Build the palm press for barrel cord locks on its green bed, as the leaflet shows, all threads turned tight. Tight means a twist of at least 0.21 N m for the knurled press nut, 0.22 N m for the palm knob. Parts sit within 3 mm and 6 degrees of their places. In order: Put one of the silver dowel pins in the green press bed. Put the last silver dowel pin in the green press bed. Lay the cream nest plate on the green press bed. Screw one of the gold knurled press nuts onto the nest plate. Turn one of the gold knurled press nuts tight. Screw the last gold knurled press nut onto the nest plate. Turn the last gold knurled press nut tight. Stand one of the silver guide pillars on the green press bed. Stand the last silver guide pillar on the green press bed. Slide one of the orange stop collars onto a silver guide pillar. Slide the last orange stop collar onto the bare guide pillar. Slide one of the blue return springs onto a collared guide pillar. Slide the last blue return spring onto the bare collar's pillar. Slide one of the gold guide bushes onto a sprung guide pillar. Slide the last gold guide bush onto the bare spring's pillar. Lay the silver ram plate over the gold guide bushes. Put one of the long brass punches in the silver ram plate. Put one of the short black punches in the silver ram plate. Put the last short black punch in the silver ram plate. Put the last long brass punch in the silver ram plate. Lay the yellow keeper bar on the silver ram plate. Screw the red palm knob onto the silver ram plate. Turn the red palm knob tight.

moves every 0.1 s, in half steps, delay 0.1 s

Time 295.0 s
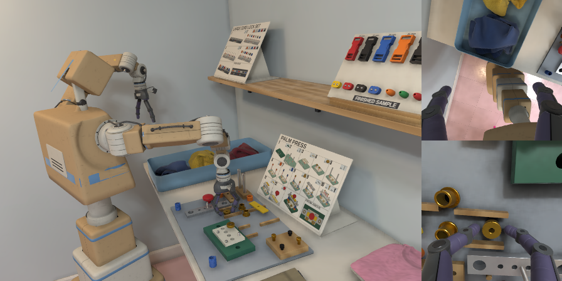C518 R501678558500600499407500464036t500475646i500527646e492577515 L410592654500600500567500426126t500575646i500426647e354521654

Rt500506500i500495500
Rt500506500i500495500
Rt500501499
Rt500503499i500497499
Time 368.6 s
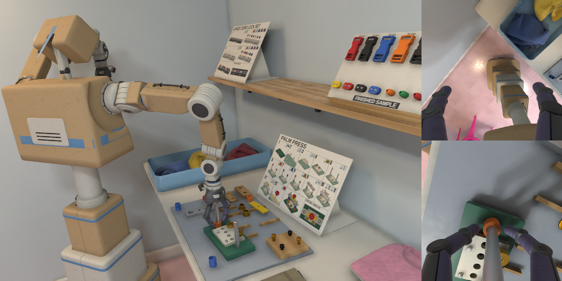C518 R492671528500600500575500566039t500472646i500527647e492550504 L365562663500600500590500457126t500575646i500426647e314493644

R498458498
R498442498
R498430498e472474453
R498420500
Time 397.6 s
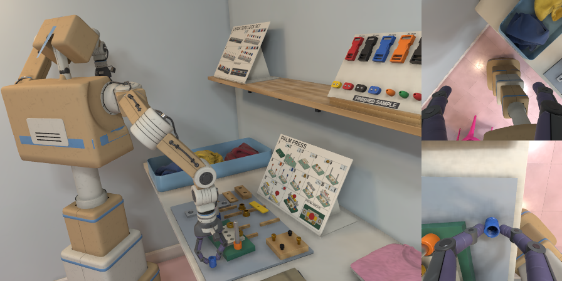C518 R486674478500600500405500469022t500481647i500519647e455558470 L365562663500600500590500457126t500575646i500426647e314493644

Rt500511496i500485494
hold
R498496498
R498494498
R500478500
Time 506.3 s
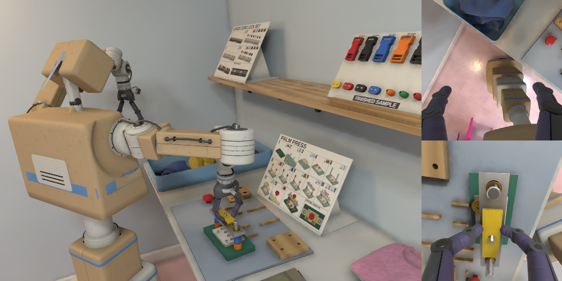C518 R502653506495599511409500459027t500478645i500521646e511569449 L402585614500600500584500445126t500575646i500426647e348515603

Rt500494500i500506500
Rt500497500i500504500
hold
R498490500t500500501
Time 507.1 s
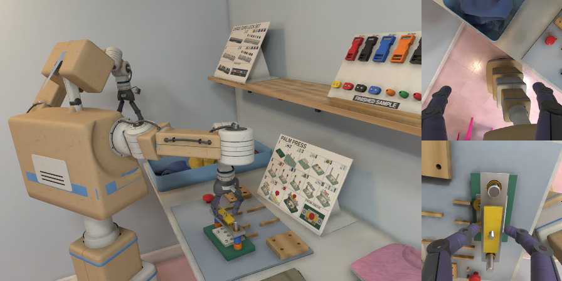C518 R502650506496599511409500459039t500472646i500528646e511569448 L402585614500600500584500445126t500575646i500426647e348515603

hold
hold
R497482504498494498500t500489500i500510501
R494468515498490498500
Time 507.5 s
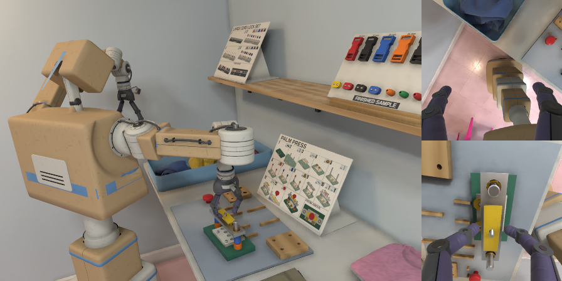C518 R502650506495599511409500459039t500472646i500528646e511569448 L402585614500600500584500445126t500575646i500426647e348515603

R487466540498486498500i500509500
R480472565498486498500e527464587
R475476588498486496500e530450611
R472476602498486496500e520442628
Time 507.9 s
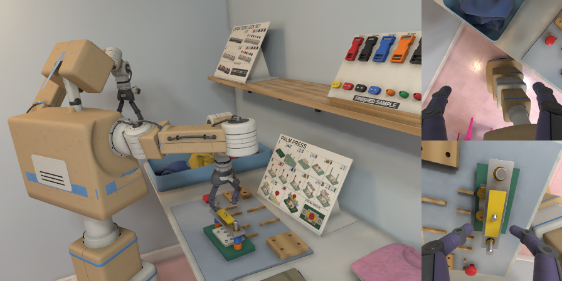C518 R500645511496600509412501452058t500462646i500537647e515564459 L401585614500600500584500445126t500575646i500426647e348515603

R471482604498486498500e506452630
R471492604498486498500e496466628
R470514602498486498500
R470532600500486498500
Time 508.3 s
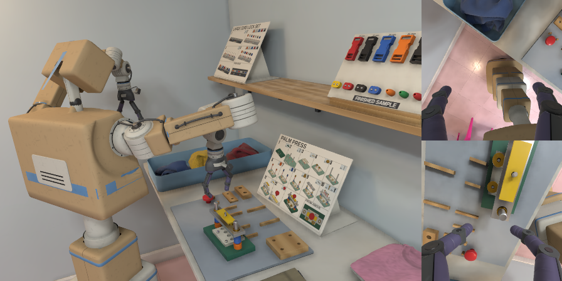C518 R495642535497600506418501442060t500461646i500538647e517554486 L401585614500600500584500445126t500575646i500426647e348515603

R472542600500486498500
R474542596500488498500
R472542596500488498500
R474542596502486498500
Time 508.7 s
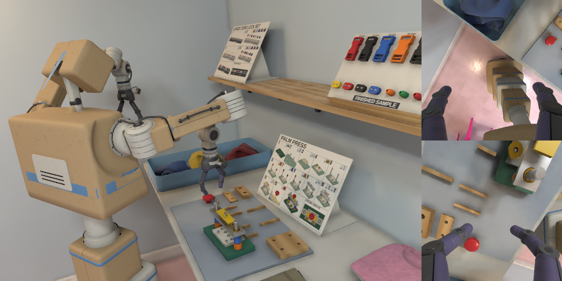C518 R489650556498600503424500435060t500461646i500538647e511557510 L402585614500600500584500445126t500575646i500426647e348515603

R474542596500486498500
R475542594500486496500
R478538583500486496500
R482532567500486496500
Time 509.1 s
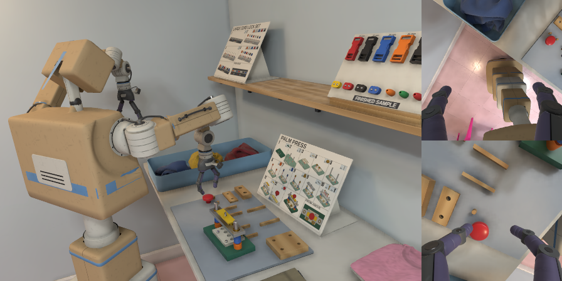C518 R484659576498600501431500427060t500461646i500538647e499564530 L401585614500600500584500445126t500575646i500426647e348515603

R487526544500486498500
R495520523500488498500
R499510508502492498500
hold
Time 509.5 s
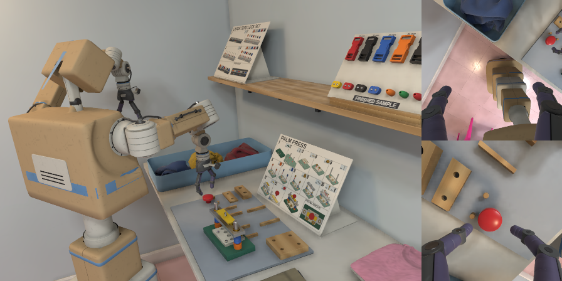C518 R481665587499600499439499421060t500461646i500538647e488569540 L401585614500600500584500445126t500575646i500426647e348515603

hold
R500498498500500500500
R500498498
hold
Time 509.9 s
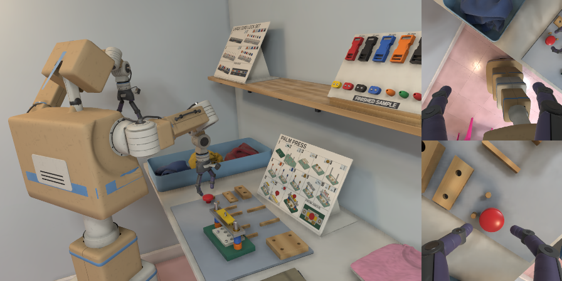C518 R481666587500600500440500420060t500461646i500538647e487569540 L401585614500600500584500445126t500575646i500426647e348515603

hold
hold
R500496496
R501496496
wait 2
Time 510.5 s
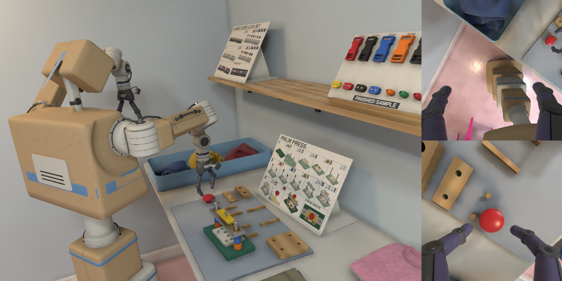C518 R481666587500600500440500420060t500461646i500538647e487569540 L401585614500600500584500445126t500575646i500426647e348515603

hold
R498508496
R498520496
R500532496
R500536496
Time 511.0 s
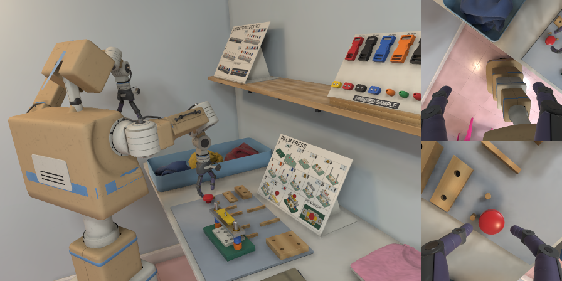C518 R481668587500600500440500420060t500461646i500538647e487571540 L401585614500600500584500445126t500575646i500426647e348515603

R500528498
R498516498
hold
hold
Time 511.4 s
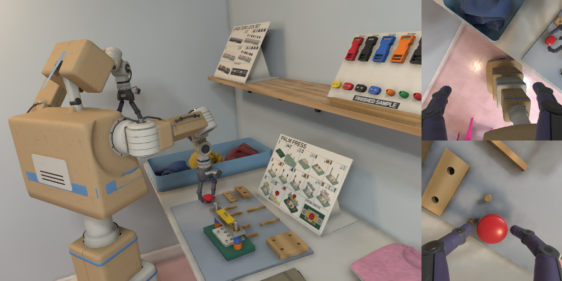C518 R481674587500600500440500420060t500461646i500538647e485575541 L401585614500600500584500445126t500575646i500426647e348515603

hold
Rt500505500i500495500
hold
Rt500505500i500495500
Rt500505500i500495500
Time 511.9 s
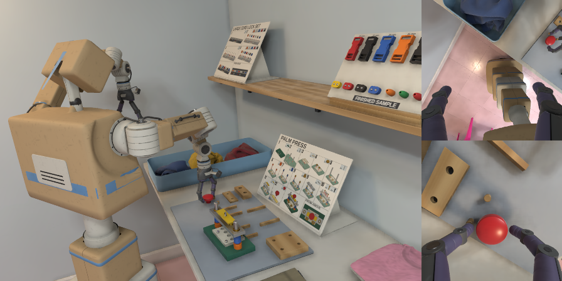C518 R481675587500600500440500420054t500465646i500535647e486575541 L401585614500600500584500445126t500575646i500426647e348515603

Rt500505500i500495500
Rt500505500i500495500
Rt500502500i500498500
Rt500507498i500490498
Rt500513496i500481495
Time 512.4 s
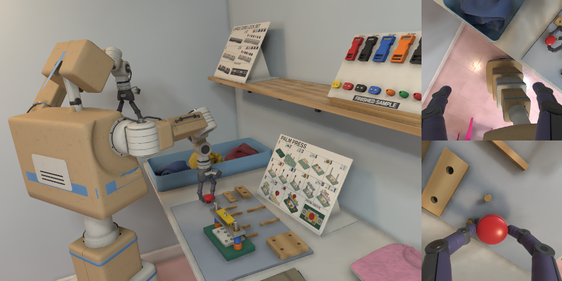C518 R481675587500600500440500420046t500469647i500531647e486575541 L401585614500600500584500445126t500575646i500426647e348515603

Rt500517495i500476493
R500490496t500515496
R500478496t500516495i500475492
R499462492500494500500
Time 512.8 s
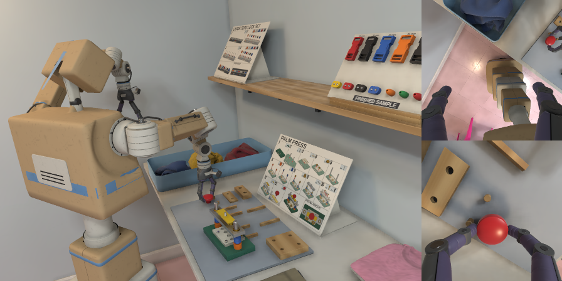C518 R481674587500600500440500420043t500471646i500530647e486575541 L401585614500600500584500445126t500575646i500426647e348515603

R502448484500480500500
R507440463500470500500
R514440438500468500500
R518442417500468500500
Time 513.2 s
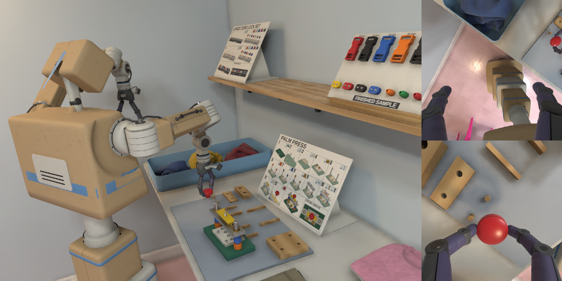C518 R482666585500600500448500415043t500471646i500530647e491567537 L401585614500600500584500445126t500575646i500426647e348515603

R519444409498468502500
R521446409498468502500
R521448409498468500500
R519450407498468500500e537458423
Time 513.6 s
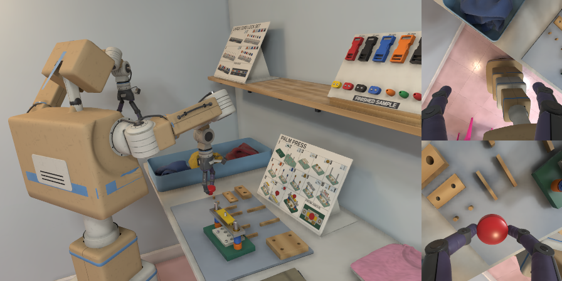C518 R486653566500600501471501404043t500471646i500530647e504557522 L401585614500600500584500445126t500575646i500426647e348515603

R519448407498468500500e530460420
R521448407498468500500e527466412
R521452407498468500500e521474411
R520462405496468500500
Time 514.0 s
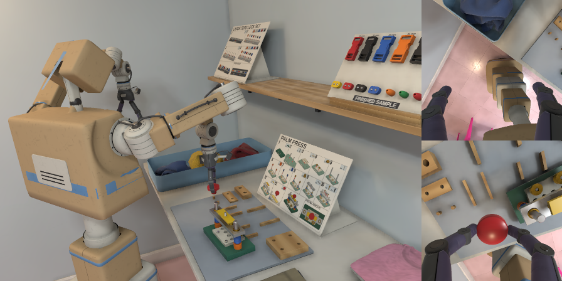C518 R491643548500600501494501400043t500471646i500530647e512549504 L401585614500600500584500445126t500575646i500426647e348515603

R522476401496468500500
R523488396498468500500
R523496396498468500500
R519502407498468500500
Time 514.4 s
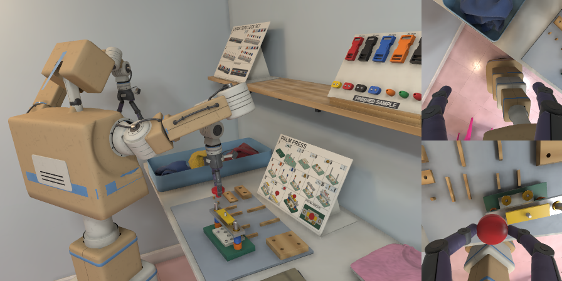C518 R496638527500600501517501402043t500471646i500530647e515548481 L401585614500600500584500445126t500575646i500426647e348515603

R514508422498468500500
R509514444498468498500
R504516469498468498500
R500512486498474500500
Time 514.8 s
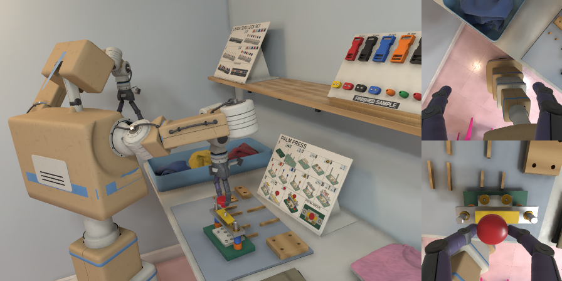C518 R500640511500600501539501408043t500471646i500530647e515556463 L402585614500600500584500445126t500575646i500426647e348515603

R500504496498486500500
hold
hold
hold
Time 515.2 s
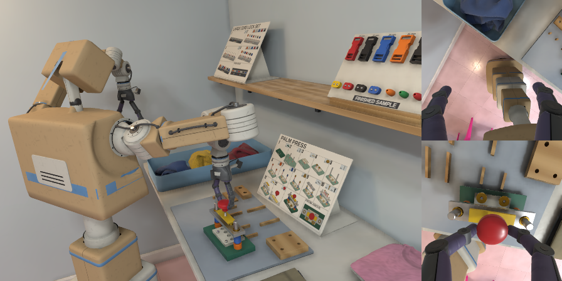C518 R500642510499600500550500414043t500471646i500530647e515557462 L402585614500600500584500445126t500575646i500426647e348515603

hold
R496498500
R494498501
hold
hold
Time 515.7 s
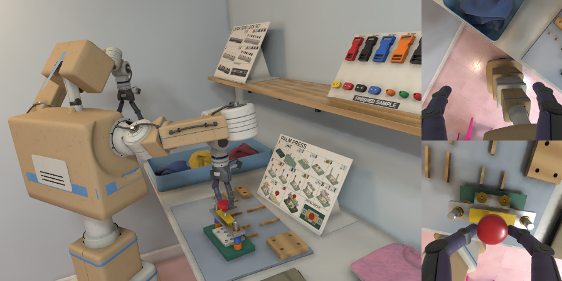C518 R500642510500600500550500413043t500471646i500530647e515557462 L402585614500600500584500445126t500575646i500426647e348515603

R498496500
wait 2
R498500498
R498504498
R498506500
R498504500
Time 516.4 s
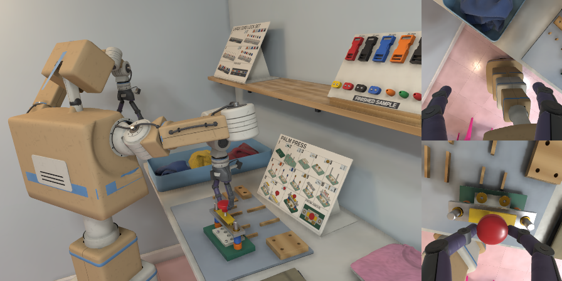C518 R500643510499600500550500414043t500471646i500530647e515558463 L402585614500600500584500445126t500575646i500426647e348515603

R498502500
R498502498
R498502498
R496504500
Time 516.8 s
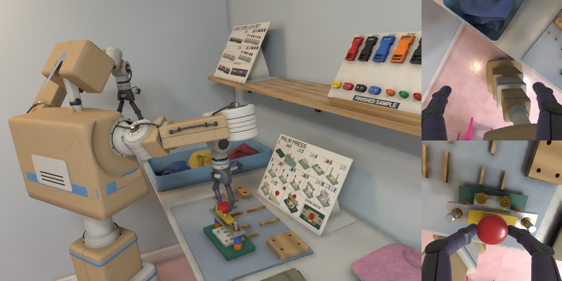C518 R500644510500600500550500414043t500471646i500530647e515558463 L402585614500600500584500445126t500575646i500426647e348515603

R496504500
R498504500
R498502498
hold
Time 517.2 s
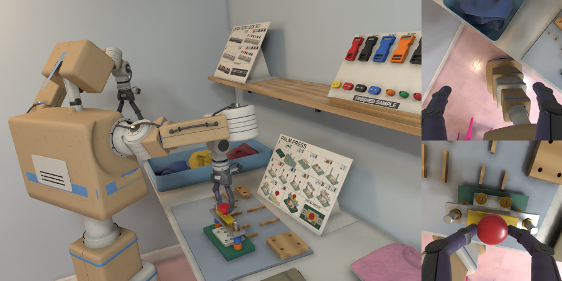C518 R500646510500600500550500414043t500471646i500530647e516559463 L402585614500600500584500445126t500575646i500426647e348515603

R496498499
hold
R498498500
hold
R498498500502524500500
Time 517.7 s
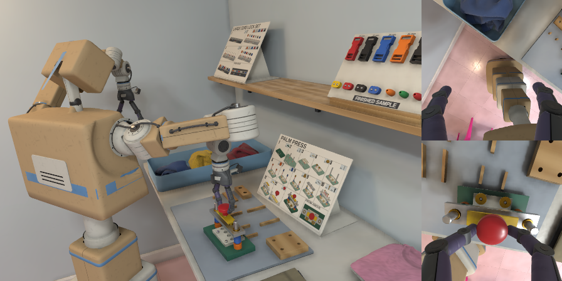C518 R500646510500600500550500413043t500471646i500530646e516559464 L401585614500600500584500445126t500575646i500426647e348515603

R498498500502568500500e498494502
R498498500500602500500
R498498500500612500500
R498498498500614500500
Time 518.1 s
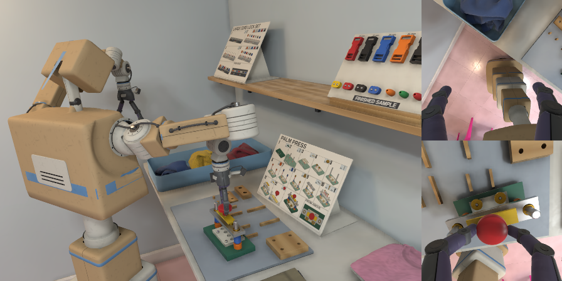C518 R500646510500600500501500400043t500471646i500530646e516558464 L402585614500600500584500445126t500575646i500426647e348515603

R498498498500616500500
R498498498500614500500e499496504
R498498498500614500500
R498498498500614500500
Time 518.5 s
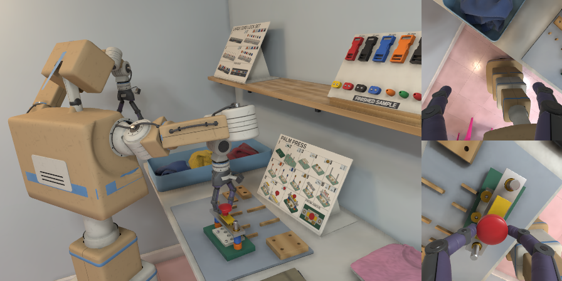C518 R500646510500600500435500424043t500471646i500530646e516558463 L402585614500600500584500445126t500575646i500426647e348515603

R498498498500616500500
R498498498500618498500
R498498498500616498500e501494508
R498498498500616500500
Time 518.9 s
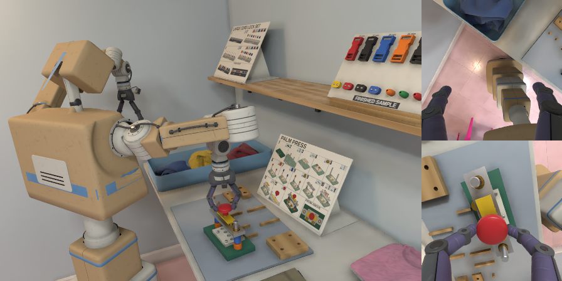C518 R500646510500600500400500507043t500471646i500530646e516559463 L402585614500600500584500445126t500575646i500426647e348515603

R498498498500614500500
R498498498500614500500
R498498498500614500500e499496506
R496498499500616500500
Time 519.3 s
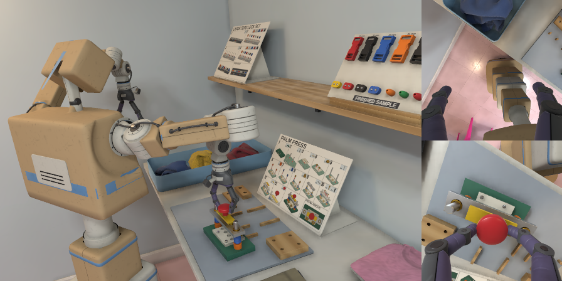C518 R500646510500600500429500571043t500471646i500530646e516559463 L401585614500600500584500445126t500575646i500426647e348515603

R496498499500614500500
R496498499500612500500
R498498500500616500500
R496498499500614500500e500496504
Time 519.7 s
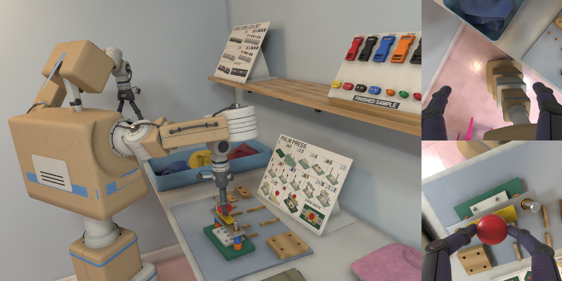C518 R500646510500600500505500600043t500471646i500530646e516559463 L402585614500600500584500445126t500575646i500426647e348515603

R496498499500614500500
R498498500500590500500
R498498500500544502500
hold
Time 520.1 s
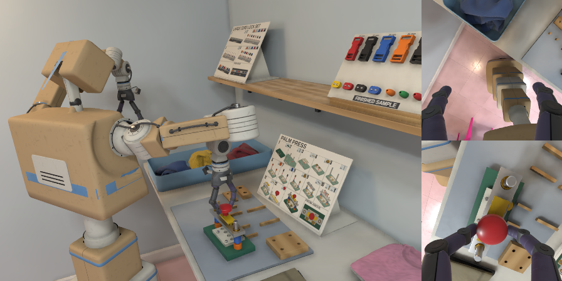C518 R500647510500600500575500566043t500470646i500530646e516559463 L402585614500600500584500445126t500575646i500426647e348515603

R496498499500502500500
hold
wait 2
Rt500508498i500487497
R498498498500498500500t500499500i500499500
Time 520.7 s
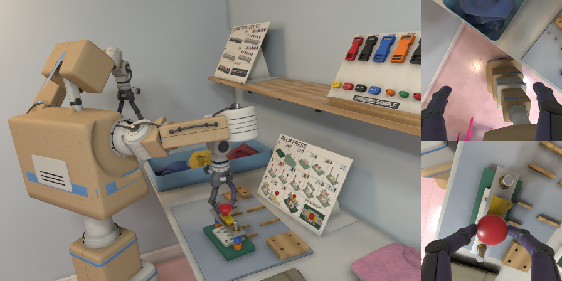C518 R500647510500600500577500564043t500471646i500530646e516559463 L402585614500600500584500445126t500575646i500426647e348515603

R498498498500496500500t500498500i500502500
R498498500498486500500t500496500i500504500
R496498500498448500500t500494500i500505500
R496498500500410500500t500494500i500505500e501496506
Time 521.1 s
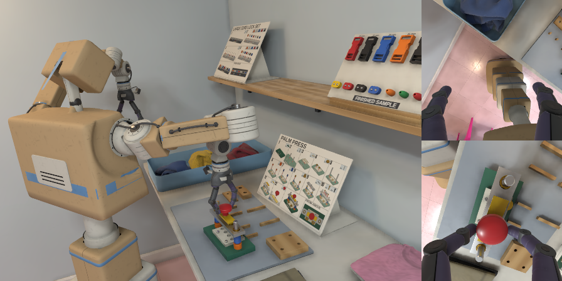C518 R500647510500600500574500568048t500468646i500532646e516559463 L401585614500600500584500445126t500575646i500426647e348515603

R498496498502390500500t500497500i500503500
R498496498502386500500
R498496500500384500500e501494506
R498498500500386500500
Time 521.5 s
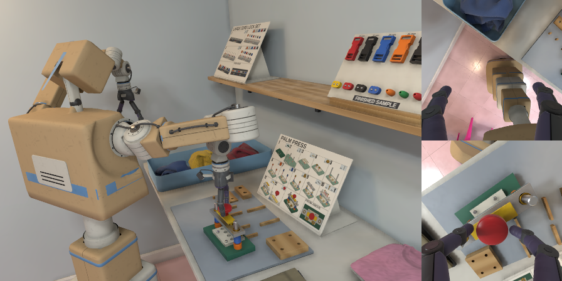C518 R500647510500600500511500599057t500463646i500536646e516559463 L402585614500600500584500445126t500575646i500426647e348515603

R498496500500386500500
R496498499500384498500
R496496499500384498500e501496508
R498496498500386500500
